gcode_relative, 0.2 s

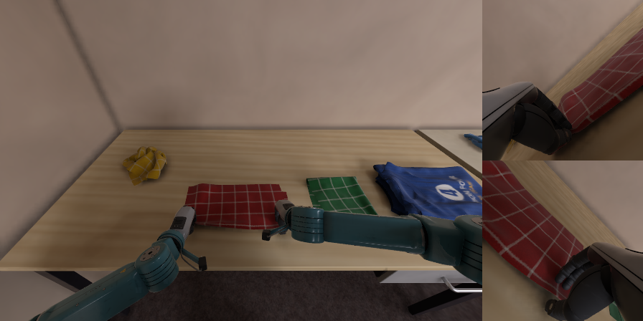R 487 -128 797, 3 -1 -100, 100 0 3, 28, tips 15 26 124, 21 69 125, 4 69 125. L 494 156 801, 44 0 -90, -90 0 -44, 0, tips 11 -43 122, 17 -55 125, 4 -54 124. Base. Head 0 40. Camera 165 0 1342, 77 0 -64, 0 -100 0

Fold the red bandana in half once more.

T1 G91 G1 X-1.5 Y0.2 Z0.1 A0.0 B0.0 C0.0 S22.2
T1 M100 (thumb) 0.6 6.0 -0.8
T1 M100 (index) 0.0 -4.1 -0.5
T1 M100 (middle) 0.0 -2.1 -0.5
